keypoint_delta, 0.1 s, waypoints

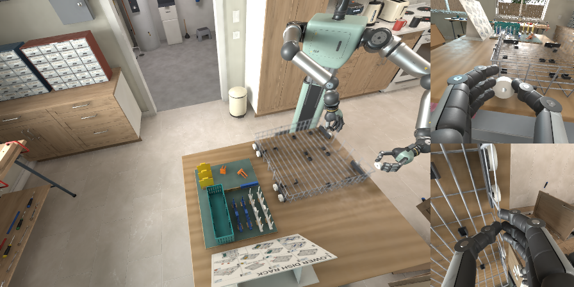R 657 901 859, 34 93 -13, 92 -31 22, 0, tips 0 -10 146, 23 2 146, 0 5 147, -23 7 148. L 797 908 588, -94 19 -28, -28 1 96, 24, tips 0 24 145, 23 -14 146, 0 -18 146, -23 -19 146. Base. Camera 1014, -7 75 66, 100 10 0

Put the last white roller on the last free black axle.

R501482499490502497491504497t500522487i500490495m500487494r500484492 L500500500504499486495499515t500492498i500499500m500505499r500506498 B500500500
